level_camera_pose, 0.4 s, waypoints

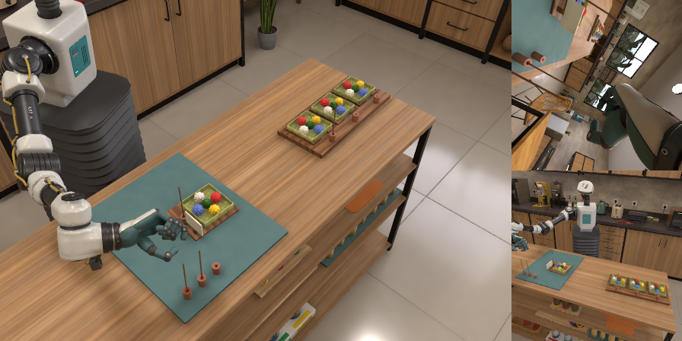R -161 866 633, 91 21 -35, 36 0 93, 12, tips 17 28 106, 18 66 108, 7 44 74, -10 40 66, -21 39 59. Base. Camera 1095, 0 71 71, 100 0 0
R460716408591521465536500593012t500500500i500500500m500500500r500500500l500500500 B500500500

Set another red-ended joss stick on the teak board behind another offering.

R460731408591521465535500594013t500499500
